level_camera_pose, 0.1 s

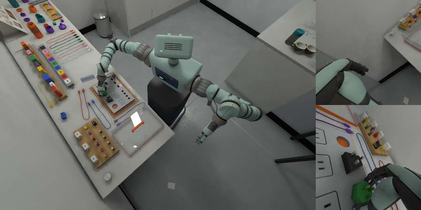R -358 976 571, -4 100 1, -31 0 -95, 48, tips 12 7 104, 20 67 105, 5 67 105. L 271 713 193, 0 100 0, 59 0 81, 81, tips 13 10 103, 18 -89 104, 3 -90 105. Base. Camera 1019, 5 90 44, 100 -6 0
R410744393496600501469500405048t500500500i500500500m500500500 L568678298500600500559500581081t500500500i500500500m500500500 B500500500

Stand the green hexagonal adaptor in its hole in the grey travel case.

R410740393496600501469500405059t500497500i500508500m501508500
